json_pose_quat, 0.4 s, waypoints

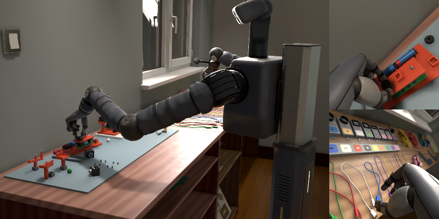R 572 -498 211, -4 -8 -100, 81 -59 1, 13, tips 15 27 124, 15 66 126, 7 44 74, -10 40 66, -22 39 60. L 726 279 73, -1 1 -100, -99 -11 1, 7, tips 16 -32 124, 15 -64 125, 7 -44 72, -10 -40 64, -21 -39 58. Base. Camera -587 1343 551, 61 -77 -21, -78 -62 2
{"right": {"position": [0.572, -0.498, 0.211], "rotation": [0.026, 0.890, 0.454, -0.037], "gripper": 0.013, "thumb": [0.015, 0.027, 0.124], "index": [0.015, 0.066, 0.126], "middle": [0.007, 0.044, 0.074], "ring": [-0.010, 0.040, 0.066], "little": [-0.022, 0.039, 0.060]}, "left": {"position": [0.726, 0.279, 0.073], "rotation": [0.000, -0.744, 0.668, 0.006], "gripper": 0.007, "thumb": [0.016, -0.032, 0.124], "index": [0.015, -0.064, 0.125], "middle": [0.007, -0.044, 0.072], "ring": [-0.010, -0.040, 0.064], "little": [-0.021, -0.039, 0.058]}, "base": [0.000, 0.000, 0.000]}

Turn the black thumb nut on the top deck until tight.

{"right": {"gripper": 0.011, "middle": [0.006, 0.044, 0.074], "little": [-0.021, 0.039, 0.060]}, "left": {"position": [0.728, 0.279, 0.074], "rotation": [-0.001, -0.464, 0.886, -0.001], "gripper": 0.000, "thumb": [0.017, -0.049, 0.119], "index": [0.018, -0.046, 0.119], "middle": [0.007, -0.044, 0.068], "ring": [-0.010, -0.040, 0.060], "little": [-0.020, -0.039, 0.054]}}
